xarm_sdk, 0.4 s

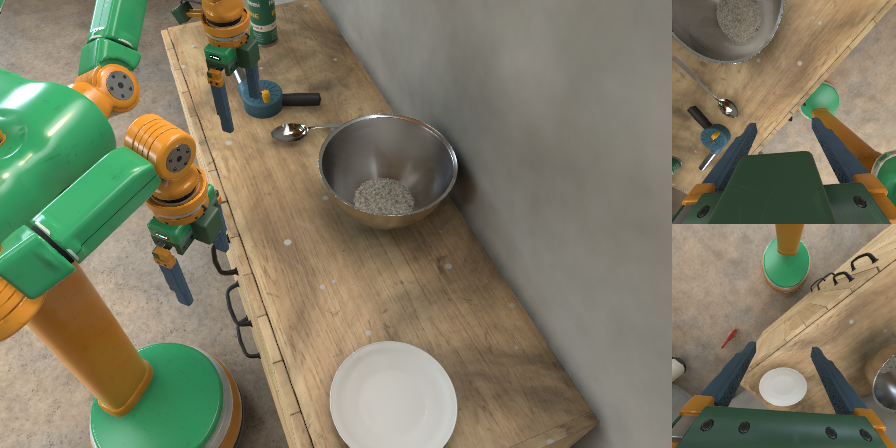R 329 12 254, 0 0 -100, 0 100 0, 80. L 217 310 256, 0 0 -100, 0 -100 0, 80. Camera 649 -280 878, -24 55 -80, 92 40 0
right.set_servo_cartesian([328.9, 12.4, 254.0, -180.0, -0.1, -180.0])
right.set_gripper_position(850)
left.set_servo_cartesian([216.6, 310.3, 256.0, 180.0, 0.0, 0.1])
left.set_gripper_position(850)

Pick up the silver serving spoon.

right.set_servo_cartesian([328.6, 11.8, 253.9, -180.0, -0.1, -180.0])
left.set_servo_cartesian([214.1, 331.8, 259.6, 180.2, -2.0, 3.6])
left.set_gripper_position(336)
